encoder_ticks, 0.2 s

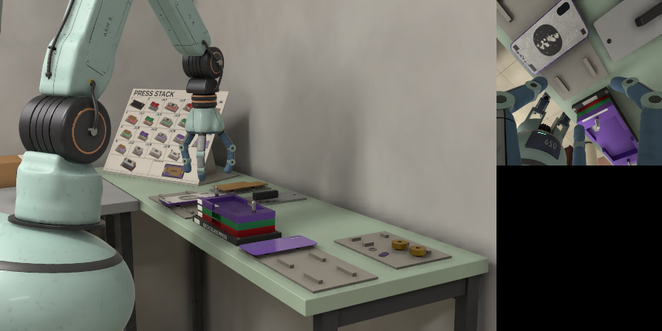R joints -8 9 119 -1 41 95, 382 56 106, 1 1 -100, 6 -100 -1, 95, tips 0 -56 147, 48 28 147, -48 28 147. Torso joints 206. Base. Camera -693 -953 374, 76 62 -17, 63 -78 -2
1961,2155,3398,2037,2515,3126,95,0,-56,147,48,28,147,-48,28,147,206,0,0,2048

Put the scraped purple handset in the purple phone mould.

1904,2206,3360,2015,2509,3358,96,0,-55,147,49,28,147,-49,28,147,206,0,0,2048
